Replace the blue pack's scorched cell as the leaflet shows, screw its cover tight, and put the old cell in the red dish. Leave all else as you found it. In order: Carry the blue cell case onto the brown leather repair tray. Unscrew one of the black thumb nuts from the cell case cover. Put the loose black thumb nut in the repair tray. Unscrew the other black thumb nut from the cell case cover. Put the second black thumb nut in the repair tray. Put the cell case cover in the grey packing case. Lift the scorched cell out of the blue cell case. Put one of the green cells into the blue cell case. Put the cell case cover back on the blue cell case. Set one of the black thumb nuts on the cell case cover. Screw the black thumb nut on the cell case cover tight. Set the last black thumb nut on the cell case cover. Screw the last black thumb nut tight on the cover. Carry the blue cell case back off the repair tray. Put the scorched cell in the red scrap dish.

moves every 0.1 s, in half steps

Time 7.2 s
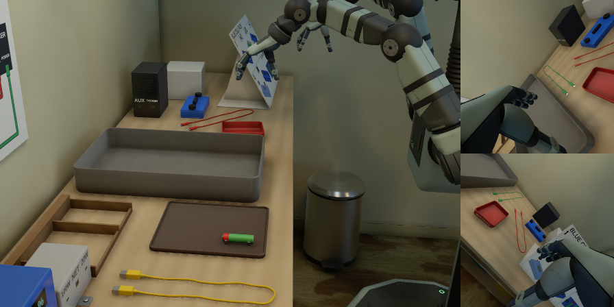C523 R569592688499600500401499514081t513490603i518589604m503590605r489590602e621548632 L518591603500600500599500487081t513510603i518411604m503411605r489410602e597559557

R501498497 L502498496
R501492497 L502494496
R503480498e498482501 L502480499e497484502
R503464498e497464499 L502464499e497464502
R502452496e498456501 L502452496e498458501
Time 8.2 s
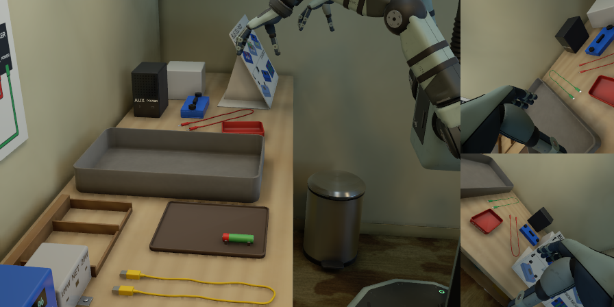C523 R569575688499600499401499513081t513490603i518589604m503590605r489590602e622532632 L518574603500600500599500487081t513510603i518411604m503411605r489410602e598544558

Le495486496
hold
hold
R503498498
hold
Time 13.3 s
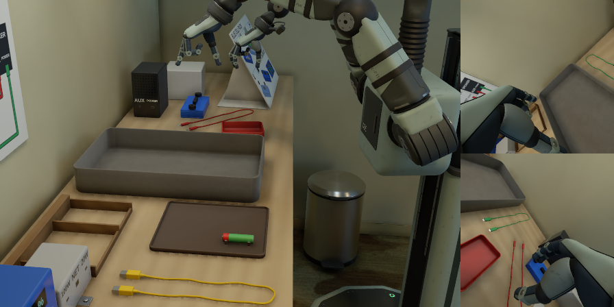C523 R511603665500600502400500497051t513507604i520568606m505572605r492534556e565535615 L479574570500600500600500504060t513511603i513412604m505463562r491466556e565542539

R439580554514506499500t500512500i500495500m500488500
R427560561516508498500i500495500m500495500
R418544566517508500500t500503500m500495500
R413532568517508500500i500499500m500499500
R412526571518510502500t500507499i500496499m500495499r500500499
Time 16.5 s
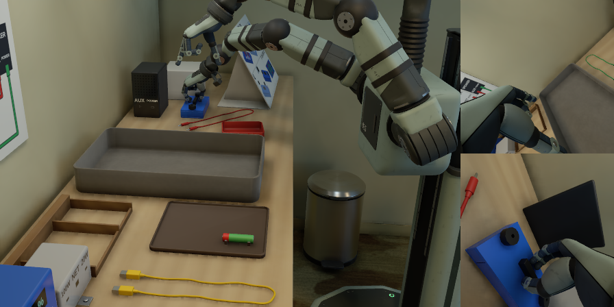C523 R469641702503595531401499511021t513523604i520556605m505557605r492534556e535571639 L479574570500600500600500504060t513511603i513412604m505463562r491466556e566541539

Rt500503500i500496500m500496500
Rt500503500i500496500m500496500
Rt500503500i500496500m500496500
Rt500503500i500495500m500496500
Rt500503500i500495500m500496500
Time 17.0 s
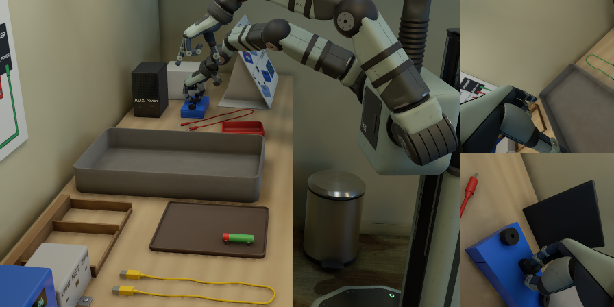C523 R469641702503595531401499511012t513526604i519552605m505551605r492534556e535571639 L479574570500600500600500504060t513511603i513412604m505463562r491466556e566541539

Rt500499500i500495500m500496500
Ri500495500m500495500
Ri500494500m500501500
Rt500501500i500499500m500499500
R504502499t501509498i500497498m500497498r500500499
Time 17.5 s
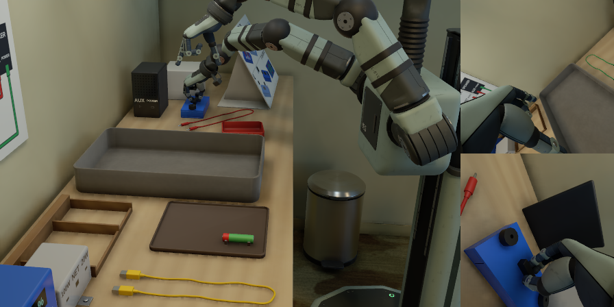C523 R469641702502595531401499511010t513525604i520547606m505549605r492534556e535571639 L479574570500600500600500504060t513511603i513412604m505463562r491466556e566541539

Rt501516496i499494497m500493497r500500497
Rt502519494i498491496m499492496
Rt501517494
R503496497t501517494i498490496m499491496r500500498
R502492499t502517494r500500498
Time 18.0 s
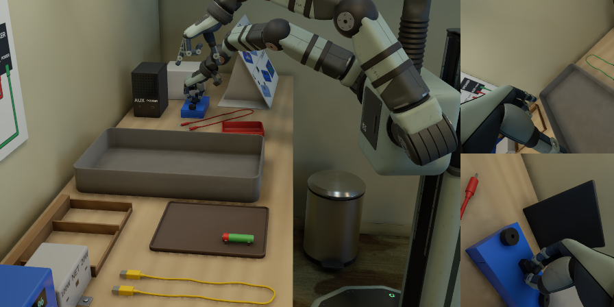C523 R469641702503595531401500511007t512528604i519547605m504547605r492534552e535571639 L479574570500600500600500504060t513511603i513412604m505463562r491466556e566541539

R502484499t502514495i499491497m500492497r500500498
R504476499t501512496i499493497m500494497r500500498
R502470495t501514495i499492497m500493497r500500498
R502466495t501516494i499491496r500500498
R501464497t501518493i499491496m500492496r500500498
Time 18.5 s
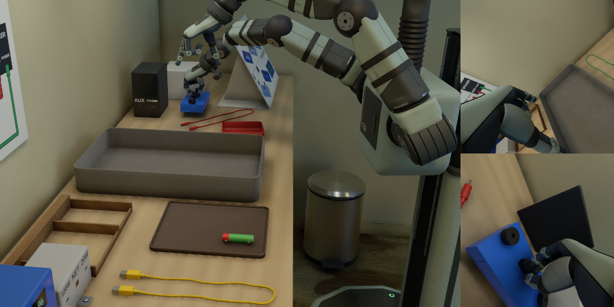C523 R469635702503595531401500511007t513527604i520547605m505547605r492534549e536568638 L479574570500600500600500504060t513511603i513412604m505463562r491466556e566541539

R502466499r500501498
R502478499
hold
R503496497
Rr499501499
hold
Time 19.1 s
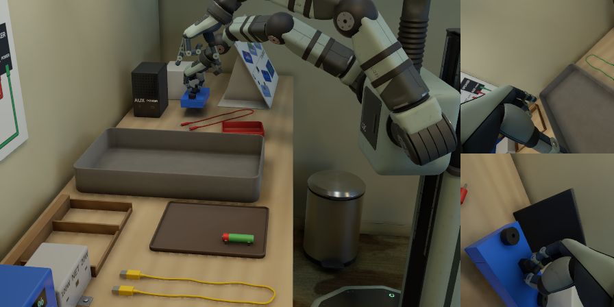C523 R469632702503595531401500511007t513528604i521547605m505547605r492535547e537566639 L479574571500600500600500504060t513511603i513412604m505463562r491466556e566541539

hold
hold
R503470486502494499500 L503524497t500499500i500502500
R502448467502486499500 L504552494t500495501i500505501
R504448428500472500500 L508574477t500492501i500508501
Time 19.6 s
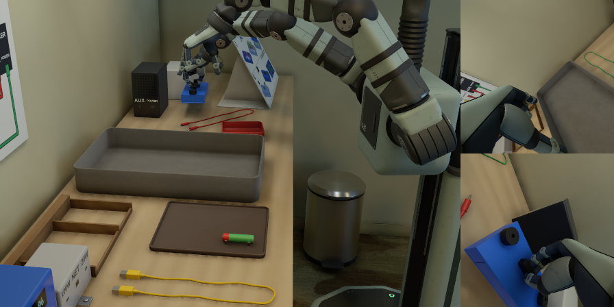C523 R469626697501595532400500503007t513528604i521547605m505547605r491536547e538563637 L479582570500600500600500504054t513508604i513418606m505463562r491466556e565541536

R505462393500458500500 L513584456t500490501i500508500
R503472376500452500500 L520570426t500489501i500506499
R502478374499450498500e508484450 L526548402t500489500
R505480376499448498500e508488454 L530526390t500489500i500504499
R508480377500448500500e509486458 L530512385t500490500i500507500
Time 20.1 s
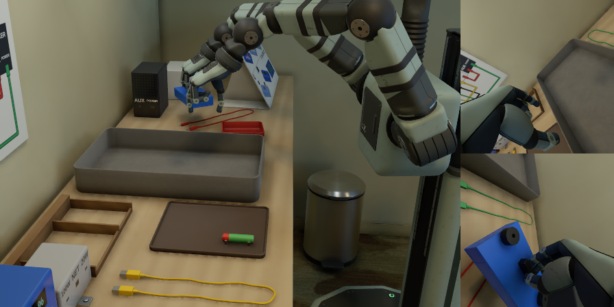C523 R469619664487595529409500458007t513528604i521547605m505547605r491536547e542555622 L485596546500600500600500504033t513492605i513428606m505463562r491466556e567537511

R517480378498450501500e513484456 L531502383t500490500i500510500
R528480380498450501500e523476461 L531498381t500491500i500511500
R548482387500452500500i497491497m499491495e542458471 L531498381t500491500i500511500
R566482395499456498500e559444481 L530498383t500496500i500506500
R576482397497458499500e564446483 L529496388t500497500i500505500
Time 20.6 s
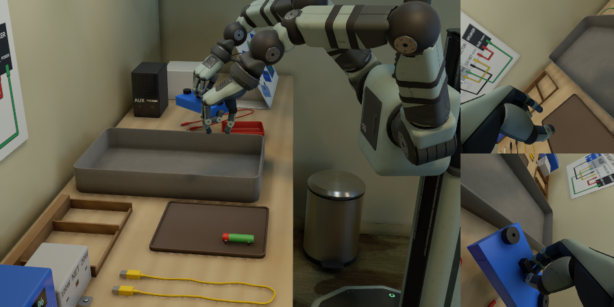C523 R481615632475595520437500422007t513528604i519547605m504547605r491536547e552545611 L493597514500600500600500504015t513480605i513442606m505463562r491466556e578537486

R579482400497458499500e561456480 L527496399t500497499i500505499e528532423
R578484403499458498500e558464477 L522498418t500488497i501514496m500500498r500500498e513542428
R575484402500458500500e559468481 L515500438t500499500i500501500m500500501r501500500e505538447
R574484404500458500500e563468490 L507500467t499501501i499496501m500500501r501500500e501522474
R572484410499460498500e557476491 L503498492t500504501m500500501r500500501
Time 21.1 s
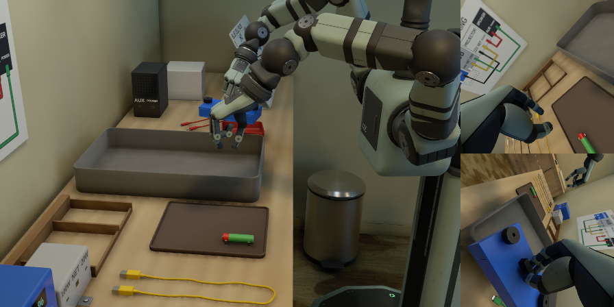C523 R502611605469595509472500404007t513528604i519547606m504547605r491536547e570535605 L497597497500600500600500504010t513477604i513446605m505463563r492466555e584546469

R563486426499466498500e546482497 Li499497500
R548490442499474498500e534486500
R526492468497486499500
hold
R501498502500500500500
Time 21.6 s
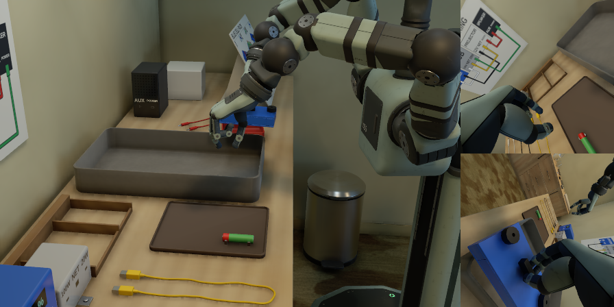C523 R510610594469595504488500401007t513528604i519547606m504547605r491536547e578531604 L497597497500600500600500504011t513477604i513444605m505463562r492466556e584546469

R501498504
hold
hold
R503496503 L505496502
L505496502
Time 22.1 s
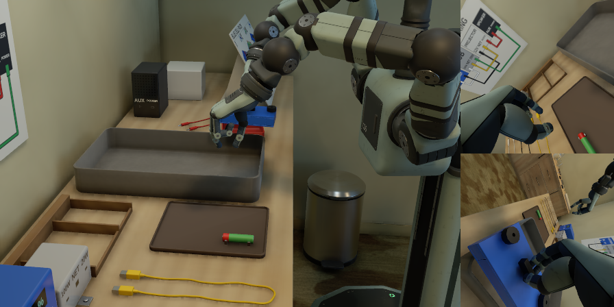C523 R510610594469595504488500401007t513528604i519547606m504547605r491536547e579531604 L498597497500600500600500504011t513477604i513444605m505463562r492466556e584546469

L505496502
R503498503
hold
Rt500517493
hold
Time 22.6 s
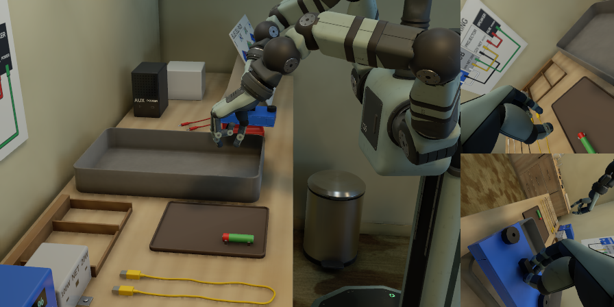C523 R511610594469595504488500401007t513528604i519547606m504547605r491536547e579531604 L498596497500600500600500504011t513477604i513444605m505463562r492466556e584545469

B501502500
B503510500
B506521500
B509532501
B512542501
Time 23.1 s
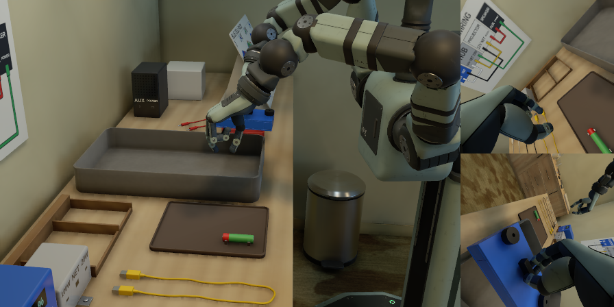C523 R508610584469595504488500401007t513528604i519547605m504547605r491536547e576531596 L495596487500600500600500504011t513477604i513444605m505463562r492466556e582545461

B514550501
R501496497 B516556501
B517559501
B517559501
B516557501
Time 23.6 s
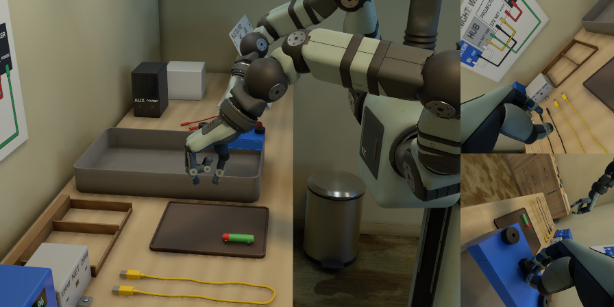C523 R500610551469595504488500401007t513528604i519547606m504547605r491536547e568531565 L488597454500600500600500504011t513477604i513444605m505463562r492466556e575545430

B515554500
Rt499517494 B513548500
B511540501
B509530501
B506518500
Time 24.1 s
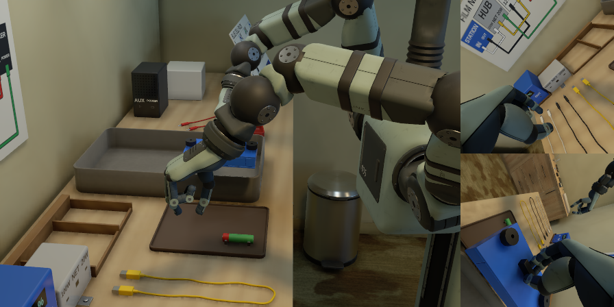C523 R494610528469595504489501401007t512527604i519547605m504547605r491536547e563531540 L482597430500600500600500505011t513477604i513444605m505463562r492466556e569545405

B502507500
L503496507
hold
hold
hold
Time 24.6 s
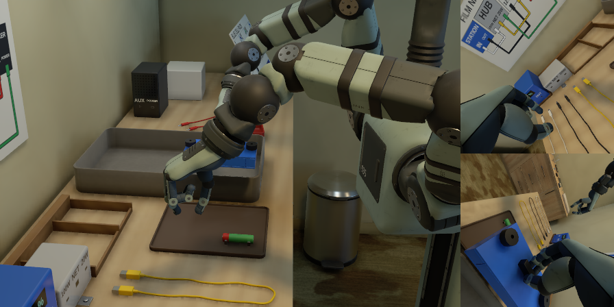C523 R494610528469595504489500401007t512527604i519547605m504547605r491536547e562531538 L482596431500600500600500505011t513477604i513444605m505463562r492466556e568545403

hold
hold
hold
R501520485
R495548464e478508498
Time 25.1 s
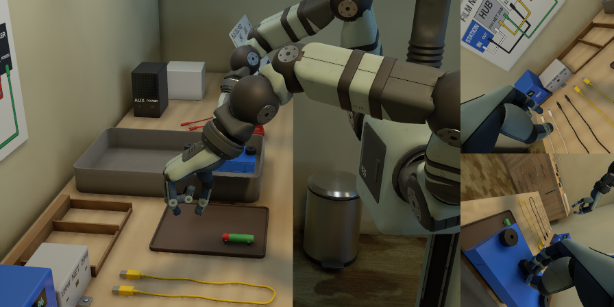C523 R494613525469595504489500401007t511527604i519547605m504547605r491536547e561532537 L482596430500600500600500505011t513477604i513444605m505463562r492466556e568545403

R490572446e468508517
R489582442t501518494i499492497e457512527
R494586455e447520523
R498580473e442524522
R501562487e451524517
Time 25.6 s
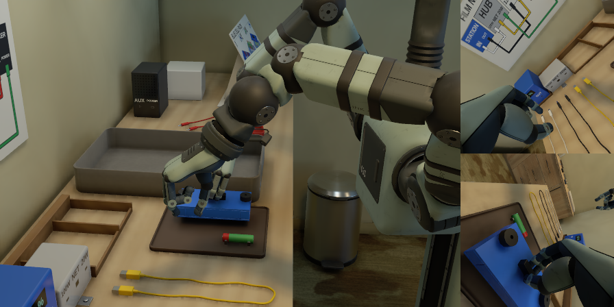C523 R491636513469595504489500401007t512527604i519547605m504547605r491536547e549536542 L482596430500600500600500505011t513477604i513444605m505463562r492466556e568545403

R503544497t501514496i499494498m500493497e465520505
R503522501t500505499i500498499m500497499e480512499
Rt500499500i500501500m500501500e494504500
R503502503
Rt500500499i500502500
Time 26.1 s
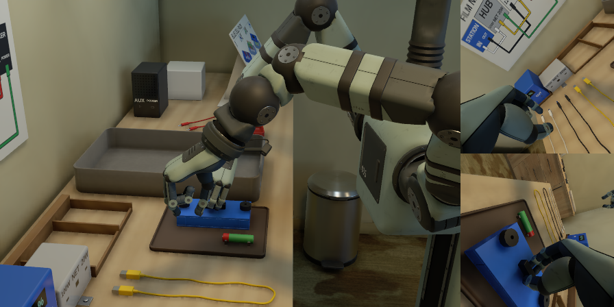C523 R491640513469595504489500401010t512525605i519547605m504548605r491536547e545538543 L482596430500600500600500505011t513477604i513444605m505463562r492466556e568545403

Rt500500499i500502500m500501499
Rt500498500i500505501m500503500
Rt500494500i500511500m500509500r500499502
Rt501494500i500514500r500499504
Rt501497500i501514500m501506500r500500505
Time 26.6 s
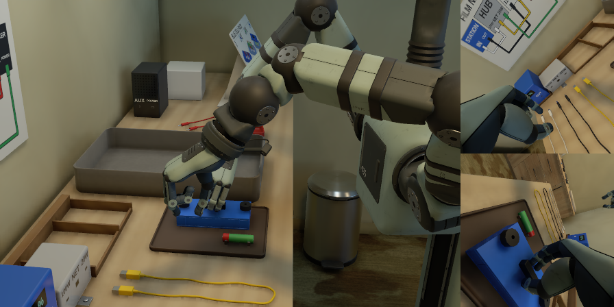C523 R491640513469595504489500401024t512520604i519556604m504556605r491535549e545538543 L482596430500600500600500505011t513477604i513444605m505463562r492466556e568545403

Rt501500500i501510500r501499505
Rr501499504
R503498501i501504501r500499503
R503486501i501502501r500499502
R501472502i501500501
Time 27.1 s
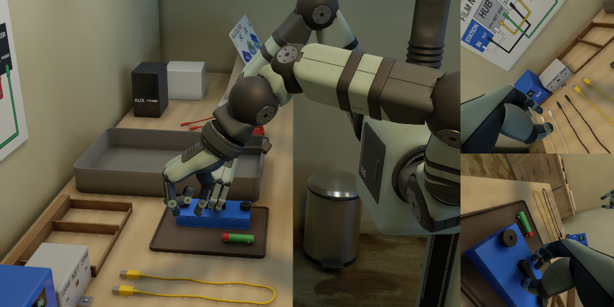C523 R491638513469595504489500401027t512521604i520564605m505558605r492534555e546538543 L482596430500600500600500505011t513477604i513444605m505463562r492466556e568545403

R501460502i500495500r500500501 L503498501
R503456501i500495500
R503470501i499496500
Ri500498500
hold
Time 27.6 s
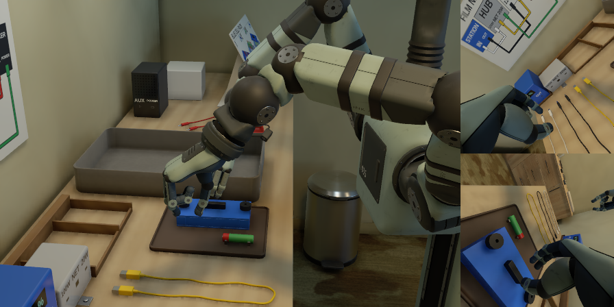C523 R491631513469595504489500401025t512521604i520558605m505558605r492534556e551535544 L482596430500600500600500505011t513477604i513444605m505463562r492466556e568545403

Ri500499500
hold
hold
R509498501490526497500t500496500i500504500m500505500
R515498499483552496500t500494500i500506500m500506500
R519496499480570493500e540484487
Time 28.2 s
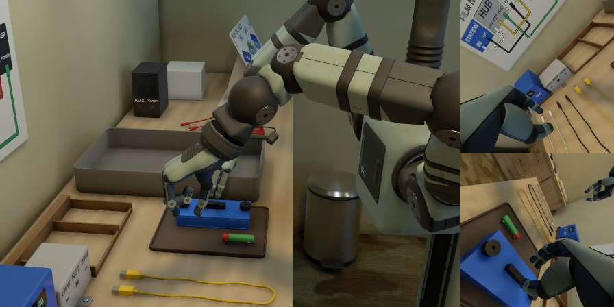C523 R493631513472596504470495405031t512518604i520561605m505561605r492534556e554533543 L482596430500600500600500505011t513477604i513444605m505463562r492466556e568545403

R523496500477582491500t500497500e544482498
R523498500478584493500e545484500
R522498500482580492500e540490493
R519496499484580491500e526494496
R519494499484584491500e515498490
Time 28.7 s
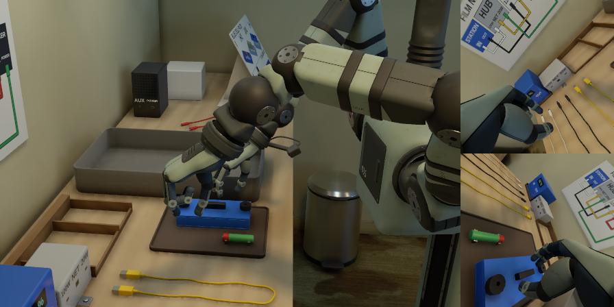C523 R499631512483598503412486455036t512515604i520564605m505563605r492534556e565530542 L482596430500600500600500505011t513477604i513444605m505463562r492466556e568546403

R522494500486590490500e503504475
R522496502488594492500e484510474
R522496500490594491500e457518482
R523496500491594488500e434526489
R522498500493588488500e423534489
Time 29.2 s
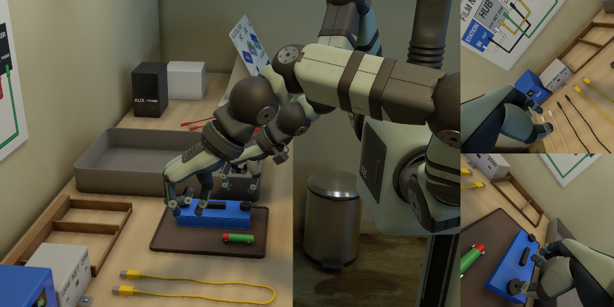C523 R505629512494600501408494539036t512515604i520564605m505563605r492534556e558533538 L482596430500600500600500505011t513477604i513444605m505463562r492466556e568545403

R520500501496576489500e429536487
R518500502499554492500e455528483
R511500502500526496500
R505500502
hold
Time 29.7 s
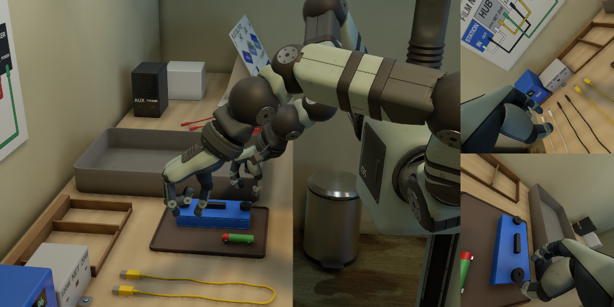C523 R508629511500600500431500572036t512515604i520564605m505563605r492534556e548538536 L482596430500600500600500505011t513477604i513444605m505463562r492466556e568545403

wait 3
R501500502
hold
R501500502
hold
hold
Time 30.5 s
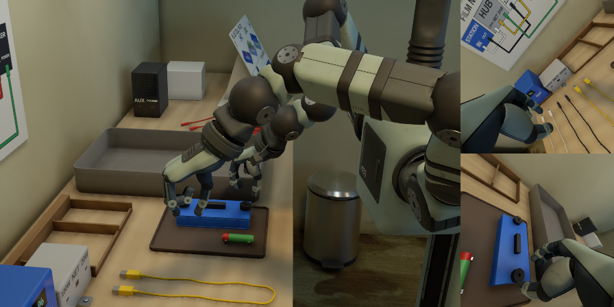C523 R508630512500600500431500572036t512515604i520564605m505563605r492534556e548538536 L482596430500600500600500505011t513477604i513444605m505463562r492466556e568545403

R501516504
R502530506t500502500i500498500m500499500
R500534506i500499500
R500530504t501507499i500497499m500497499r500500499
R501526504499498503500t500502500i500498500m500498500r500499500
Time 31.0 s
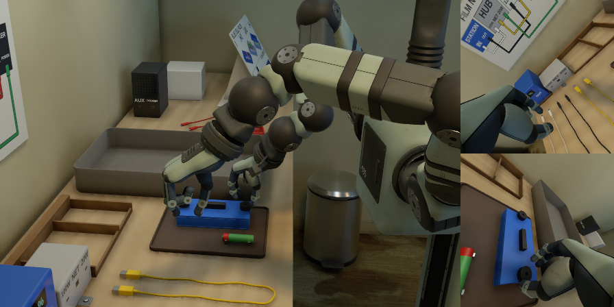C523 R507637512500600500431500572032t513517604i520562605m505562605r492534555e545541534 L482596430500600500600500505011t513477604i513444605m505463562r492466556e568545403

R503520501t500503500i500498500r500500499
R503512501500500500500t500499501i500500501m500500501r500500501
Rt500503500i500497500m500497500
Rt500504500i500495500m500495500
Ri500494500m500495500
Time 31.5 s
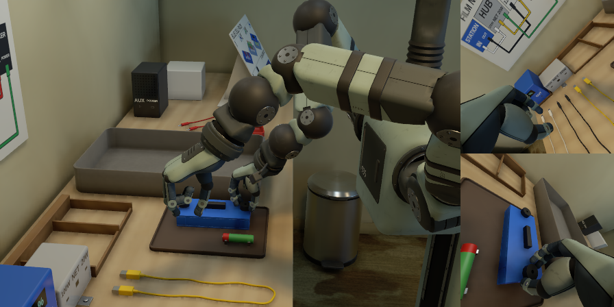C523 R508640512500600500430500572025t513521604i520558605m505559605r492534556e543543532 L482596430500600500600500505011t513477604i513444605m505463562r492466556e568545403

Rt500501500i500499500m500501500
Rt500505499i500499499m500499499r500500499
Rt501510497i499497498m500497498r500500497
Rt501513496i499495498m500495498
hold
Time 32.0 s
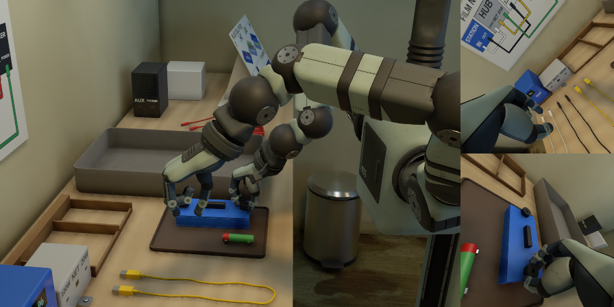C523 R508640512500600500430500572019t513524604i520555604m505557604r492534553e543543532 L482596430500600500600500505011t513477604i513444605m505463562r492466556e568545403

Rt501511497i499494499m500495499r500500498
Rr500500498
Rr500500498
R503498501500492500500m500494498r500500498
R501498502500454500500
R501498504497414499500r500500498
R502498506497398499500e493484593
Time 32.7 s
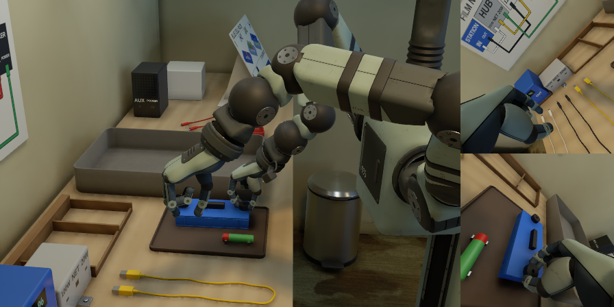C523 R508640512500600500410500544019t514524604i519555605m505556604r492534550e544540539 L482596430500600500600500505011t513477604i513444605m505463562r492466556e568545403

R501500504500396500500
R501500502500400500500t499512497m500495499r500501498
R503500501499408498500
R503500501499412498500e472554650
R503500501498412501500
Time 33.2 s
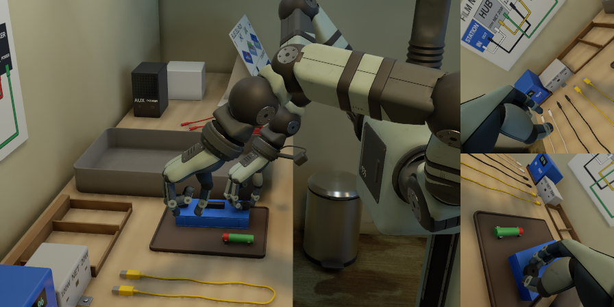C523 R508639512501600500410501456019t513524604i519555605m505556605r492535547e538545574 L482596430500600500600500505011t513477604i513444605m505463562r492466556e568546403

R501500504498412501500r500501499
R501500502500406500500
R501500502500400500500
R501500502500396500500
R500500500500392500500
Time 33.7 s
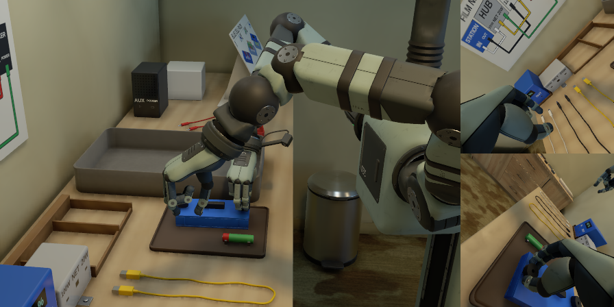C523 R508639513500600500479500402019t513524604i519555605m505555605r492536547e536560596 L482596430500600500600500505011t513477604i513444605m505463562r492466556e568546403

R500500500500392500500
R500500500500394500500
R502498499500394500500
R502498499500392500500
R502498499500392500500
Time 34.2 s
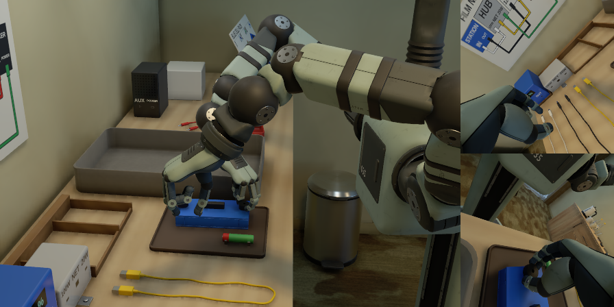C523 R507640513500600500573500431019t513524604i519555605m505556605r492536547e527558577 L482596430500600500600500505011t513477604i513444605m505463562r492466556e568545403

R501498497500394500500
R503498497501394502500
R502498499501400502500t500509498i500496499m500496499
R502498499503436501500t500503500i500498500m500499500
R503498501502480499500t500499500i500501500m500501500
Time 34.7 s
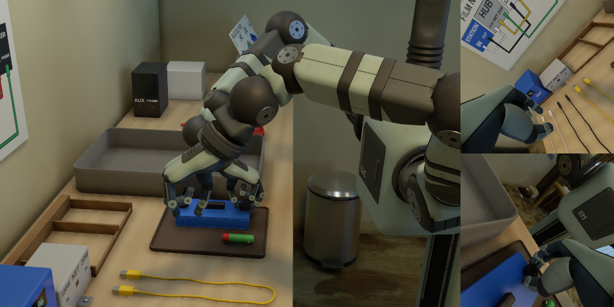C523 R507640512500600500599500513020t513524604i520555605m505556605r492536547e530551543 L482596430500600500600500505011t513477604i513444605m505463562r492466556e569545403

R502498506500538500500e487506544
R502500506501584502500i500501500m500501500
R502500506501604502500t500499500i500501500m500501500
R501500504500608500500t500497500i500503500m500503500
R503500501500606500500t500493500i500507500m500506499r500499503
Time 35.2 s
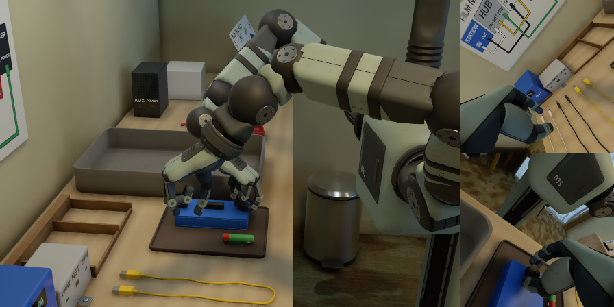C523 R507640513500600501583500444024t513522604i520557605m506559605r492536547e528554569 L482596430500600500600500505011t513477604i513444605m505463562r492466556e568545403

R504500500500606500500t500493500i500507500m500508499r500498505
R504498500500606500500t500494500m500505500r500498507
R502498499501608502500m500502500e535510574
R502500499501608502500m500499500r500500504
R502500499500606500500m500499500
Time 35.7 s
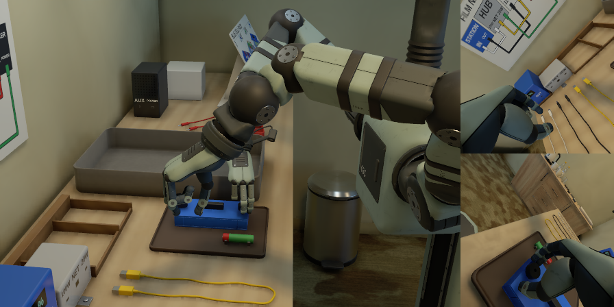C523 R508640513500600501495501400038t513514604i520564605m506566605r492533554e536556592 L482596430500600500600500505011t513477604i513444605m505463562r492466556e568545403

R502500499500604500500
R501498497501602502500
R501498497501596502500e504452426
R501498497501590502500
R499498498500588500500
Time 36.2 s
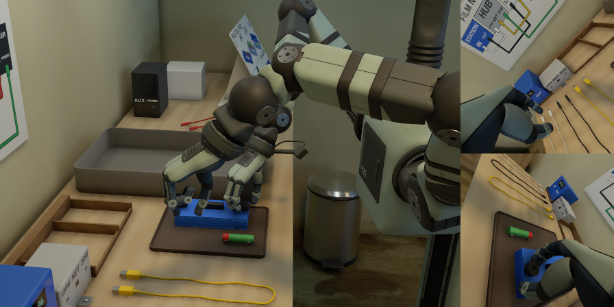C523 R508640513500600500417501444038t513514604i520564605m506565605r492534555e540544577 L482596430500600500600500505011t513477604i513444605m505463562r492466556e568545403

R500498500500588500500
R502498499501588502500
R502498499501596502500e525488369
R500498500498604501500t500501500i500499500m500499500
R500498500498608501500i501500500m499500500e497522409
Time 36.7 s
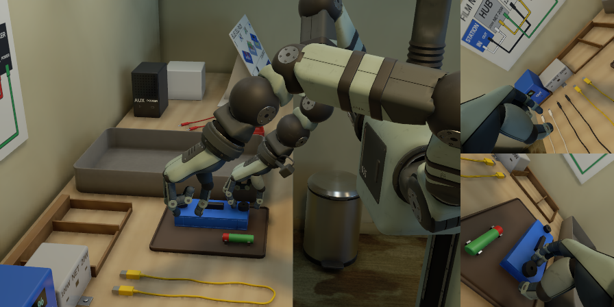C523 R508640512501600500404501529038t513514604i520564605m506565605r492534555e547537541 L482596430500600500600500505011t513477604i513444605m505463562r492466556e568545403

R501500502501602502500t500505500i500498500m500498500e477534434
R503500501500566500500t500501500i500499500m500499500
R503500501500524500500m501500500
Rt500505500i500497500m500497500
Rt500501500i500499500m500499500
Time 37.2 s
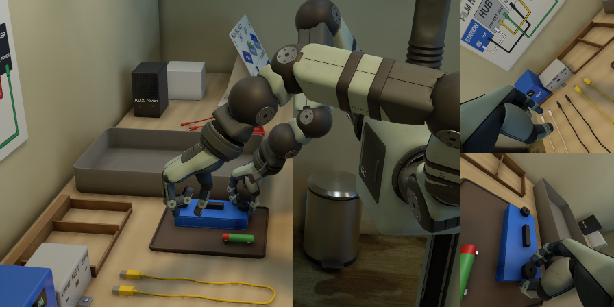C523 R507640512500600500431500572034t513517604i520562605m506563605r492534555e544542532 L482596430500600500600500505011t513477604i513444605m505463562r492466556e568545403

Rt500502500
R500500496i500499500m500500501
R499500492t500503500i500496500m500496500
Rt500504500m500495500
Rt500504500i500496500m500495500
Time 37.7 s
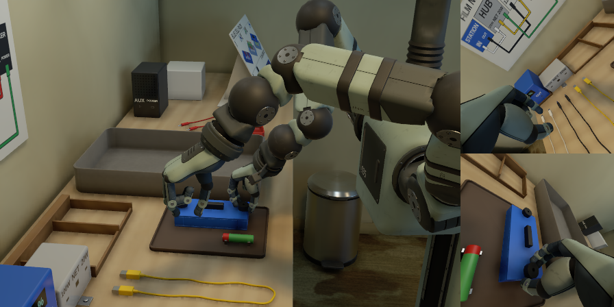C523 R507640511500600500430500572026t513520604i520559605m505559605r492534555e544542531 L482596430500600500600500505011t513477604i513444605m505463562r492466556e568545403

Rt499500500i500501500m500499500
Rt500503499i500498499m500498499
Rt501508498i499496499m500496498r500500498
Rt501512497i499494499m500494498
Rr500500497
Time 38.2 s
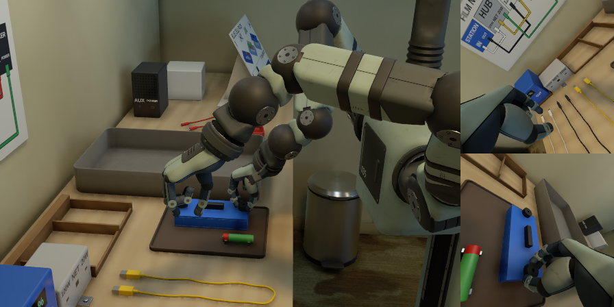C523 R507640511500600500430500572019t513525604i519556605m506557605r492534553e544542531 L482596430500600500600500505011t513477604i513444605m505463562r492466556e568545403

R503500501500494500500t501510497i500493499m499494498
R503500501500458500500t501511497m499493498r500500498
R503500501499418498500r500500498
R503500503497398499500t500511497r500500498e492480586
R503500503498396501500i499494498r500500498
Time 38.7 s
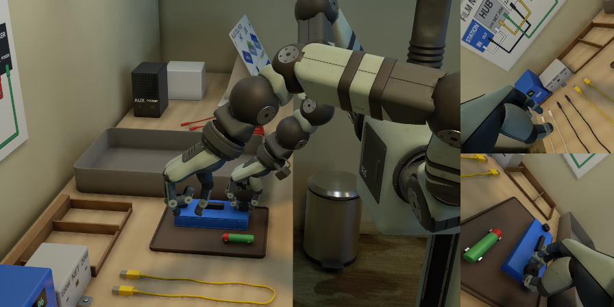C523 R508640511501600500401501517018t513525604i520555605m505556605r492534550e545539542 L482596430500600500600500505011t513477604i513444605m505463562r492466556e568545403

R503500503500400500500
R503502503499406498500r500501498
R503502503499412498500e468548647
R505502502500414500500
R505502502500412500500
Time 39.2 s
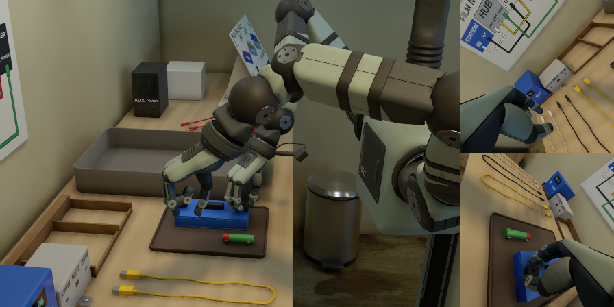C523 R508639511500600500423500436018t512525604i520555605m505556605r492535548e538547578 L482596430500600500600500505011t513477604i513444605m505463562r492466556e568546403

R503502503499406498500r500501499
R504502505499400498500
R504500505500396500500
R503500503500394500500
R501500504499392498500
